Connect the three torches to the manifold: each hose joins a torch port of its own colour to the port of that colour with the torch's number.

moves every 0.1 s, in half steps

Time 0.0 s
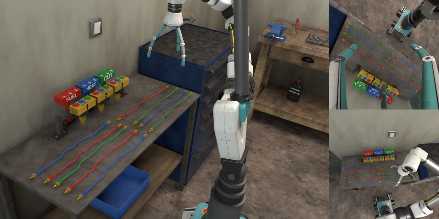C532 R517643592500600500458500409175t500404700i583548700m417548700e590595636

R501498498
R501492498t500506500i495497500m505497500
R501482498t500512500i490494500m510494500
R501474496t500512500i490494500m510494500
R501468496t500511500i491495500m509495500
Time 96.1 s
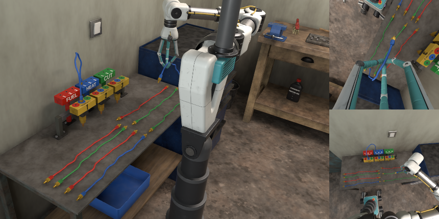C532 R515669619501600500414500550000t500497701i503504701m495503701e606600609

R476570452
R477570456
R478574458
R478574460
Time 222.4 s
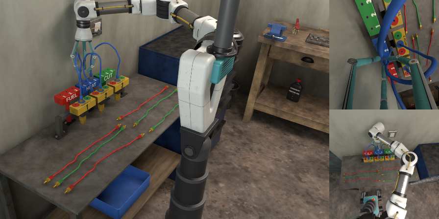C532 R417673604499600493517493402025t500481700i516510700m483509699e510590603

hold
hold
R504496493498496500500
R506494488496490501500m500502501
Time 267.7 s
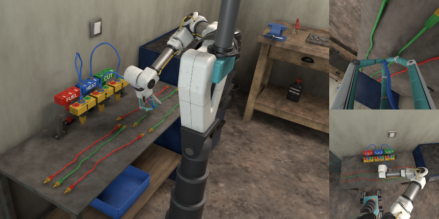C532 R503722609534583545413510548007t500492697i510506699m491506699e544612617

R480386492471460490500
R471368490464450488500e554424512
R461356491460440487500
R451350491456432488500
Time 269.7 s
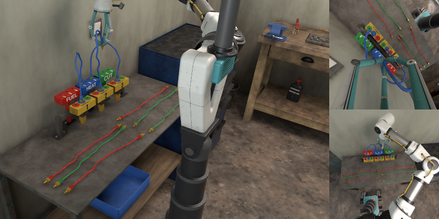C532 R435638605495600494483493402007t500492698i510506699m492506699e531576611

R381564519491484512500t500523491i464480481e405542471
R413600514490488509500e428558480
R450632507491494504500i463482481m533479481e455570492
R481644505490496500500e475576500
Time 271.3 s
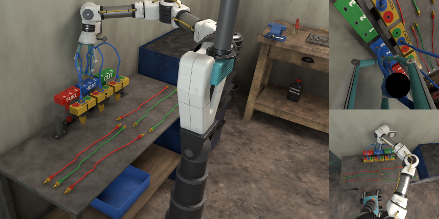C532 R418680608493599485492484402008t500491698i513502699m496508698e513596606

R501512494
R501508496
R501504496502500500500
Rt500506499i487509500m501481496
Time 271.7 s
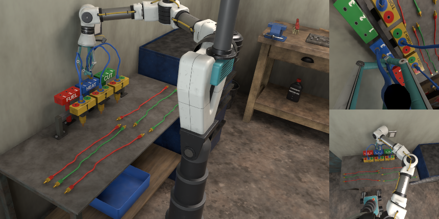C532 R417682608494599487491486401026t500513689i491479685m522503687e513597605

R501498496t500495505i499515507m489490505
Rt500491507i505519510m483494509
Rt500491506i505519509m483494508
Rt500492505i504518507m484493506
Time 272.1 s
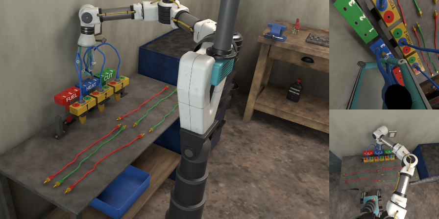C532 R417682608495599487491487401020t500510694i495481691m518505693e512597605

Rt500494504
Ri502517506
Rm487491504
Ri502517506m487491504
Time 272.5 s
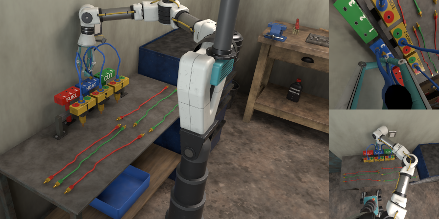C532 R417682608495599487491487401018t500509696i496481693m516507695e512597605

Rt500495503
Rt500494503
R501496496499500502500
R499492496493500506500i502518505m487491503
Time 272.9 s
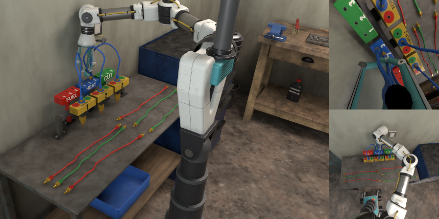C532 R417682608494599487491487401018t500509696i496481694m516507695e513597605

R497490495490500511500
R495488495487500515500
R493490496486500518500
R493494496484500520500i503518506
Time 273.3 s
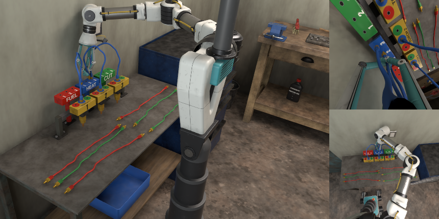C532 R416681607488597481493480402018t500509696i496481694m516507695e516598607

R493496496484500520500m486491504
R495498495486500518500
R495496495489500515500
hold
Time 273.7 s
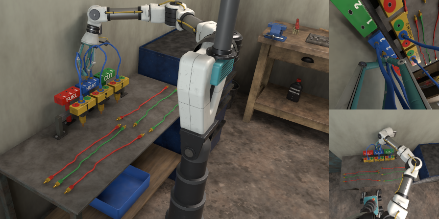C532 R414680607478594473495472404017t500509697i496482694m516507696e520601610

hold
R501498496499500502500
R501498498
R501498498
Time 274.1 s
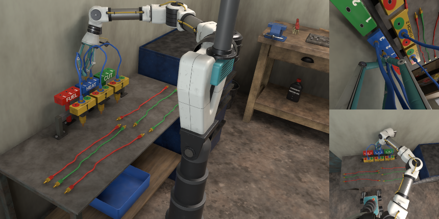C532 R414680606477593472496470405017t500509697i496482694m516507696e521601610

Rm487491503
hold
R500502498
R500506498
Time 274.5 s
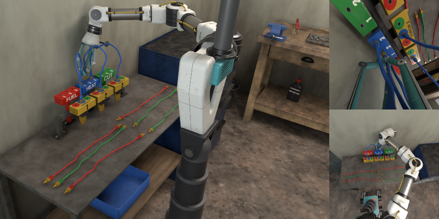C532 R414680606476593472496470405017t500509697i496482694m516507696e521601610

R500510498
R501512498
R501512498
R501512498
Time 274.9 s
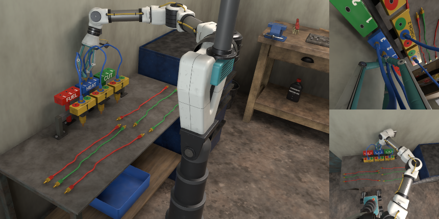C532 R414682607476593472496470405017t500509697i496482694m516507696e521602610

R501510498t500494503e498502499
R501512498
hold
Ri503517505
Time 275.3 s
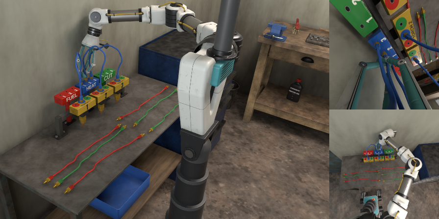C532 R413683607476593472496470405017t500509697i496482694m516508696e521602610

hold
hold
R504506499
R506506501
hold
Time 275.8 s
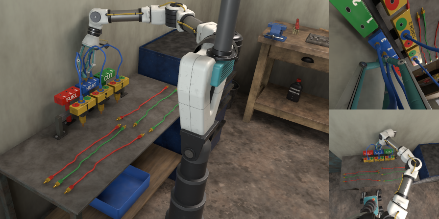C532 R414683607476593472496470405017t500509697i496482694m516508696e521602610

R506508501
R506512499
R504514499
hold
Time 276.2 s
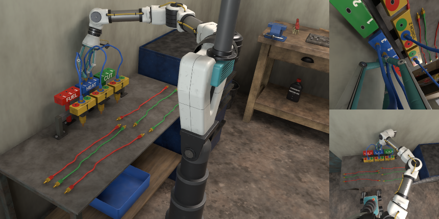C532 R414683607476593472496470405017t500509697i496482694m516508696e521602610

R504516499
R503510497
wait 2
R503514497
R503516497
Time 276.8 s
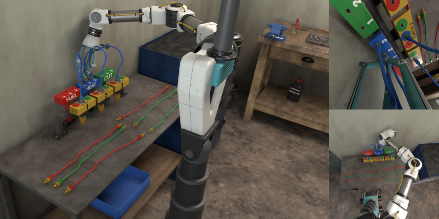C532 R414684607476593472496470405017t500509697i496482694m516508696e521602610

R503520497
R503522497
R503526497
R503526497
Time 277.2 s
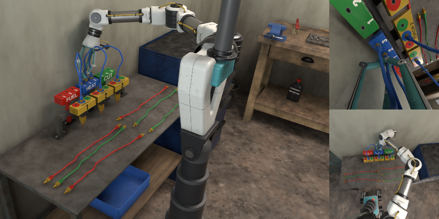C532 R414684607476593472496470405018t500510697i496482694m516509696e521603610

R505526497
R505526497
R505522497
R505518497
R505516495
R505512495
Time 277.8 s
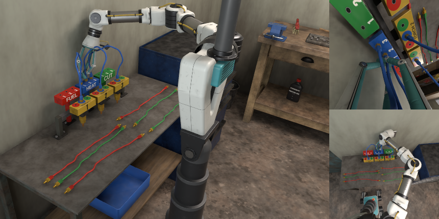C532 R414684608476593472496470405018t500510696i496482694m515509696e520603610

hold
hold
R507514496
R507518496
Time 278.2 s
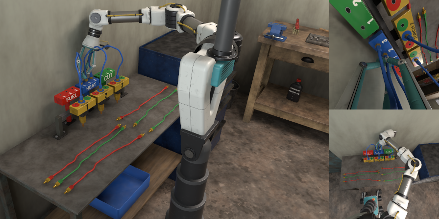C532 R414684607476593472496470405018t500510697i496482694m515509696e521603610

R507520496
R505524497
R505524495
R507526494
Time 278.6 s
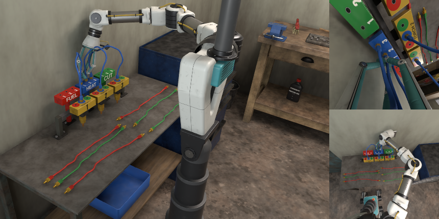C532 R414684607476593472496470405018t500510696i496482694m515509696e521603610

hold
R509528494
R509528496
R510530498
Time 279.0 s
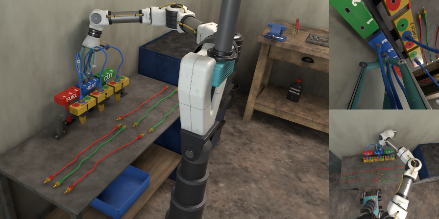C532 R414685607476593472496470405018t500510696i496482694m516509696e521603610

R508530498
R506532499
Rt500480503i512523506m476495503
R505532497
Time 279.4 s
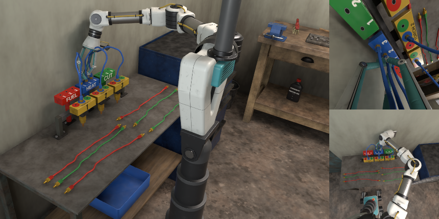C532 R414686607476593472496470405018t500510695i496481693m515510695e520604610

hold
Rt500501503i496515505m499489502
R504500489t500491503i503519505m494495501
R504496489
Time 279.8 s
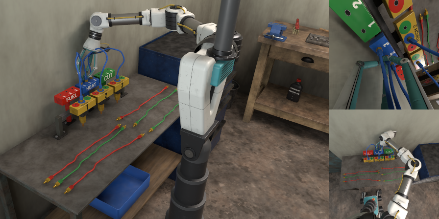C532 R414688608476593472496470405004t500501698i504485696m497509701e521605610

R502492489
R502488491
R502488491
hold
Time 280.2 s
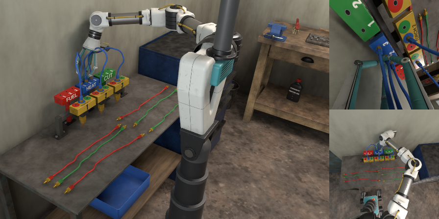C532 R414687608477593472496470405005t500499697i505485695m493507699e521604610

Rt500496502i498516504m504495499
Rt500504502i493514504m510492499
hold
Rt500492501i501518503m499498499
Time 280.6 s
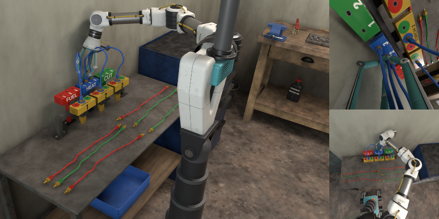C532 R415686608476593472496470405003t500500699i505486697m495506702e521604610

Rt500491500i505515502m497498498
R502498491t500490501i505516503m497499498
R503496497t500487502i508518504m495501499
R506494499t500484502i510520505m493503500
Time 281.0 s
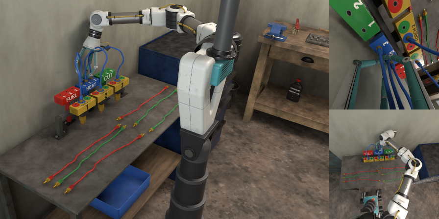C532 R415686609476593472496470405012t500491699i510489696m489506700e521604610

Rt500486502i509519504m493504500
R502496491t500494500i509519504
Ri510520504
R503496487505500495500i510523504
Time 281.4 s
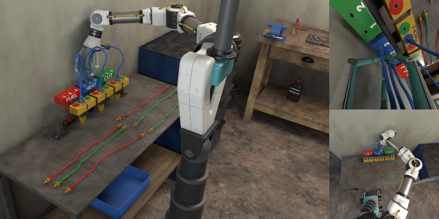C532 R415686610477593473496471404023t500481699i515495696m484510700e522604610

R506494482513498485500i510525505e476480487
R509492477519498477500i509526505
R509490475525498474500i508528505
R507492486523500476500i499504500
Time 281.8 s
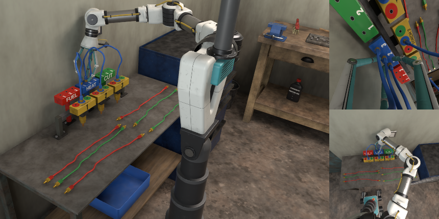C532 R417685608488598482494481402034t500481699i523523701m484510700e517600608

Ri495490499
Ri494487499
R504496499i496492499
hold
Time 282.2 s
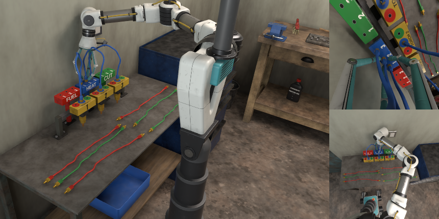C532 R418685608492599486493486401026t500481699i517511700m484510700e514598606

hold
Rt500499500m499500500
Rt500493500i505502500m494503500
R501500496t500493500i506503500m493503500
Rm495503500
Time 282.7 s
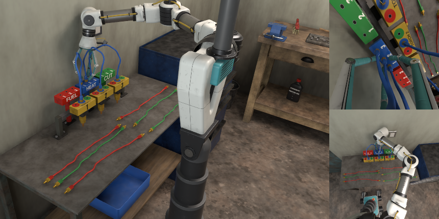C532 R418685608492599486493486401033t500477699i519511700m480511700e514598606

R501496498
R503480497500496502500
R506462499502492501500
R508436498502484501500
